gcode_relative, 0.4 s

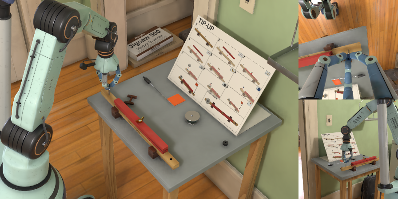R 296 292 104, 0 0 -100, 48 88 0, 12, tips 0 -13 146, 12 7 146, -13 7 147. Base. Camera 1 -1025 1274, 24 69 -68, 94 -33 0

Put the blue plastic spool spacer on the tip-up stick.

G91 G1 X1.2 Y0.0 Z-5.5 A0.0 B0.0 C0.0 S0.0
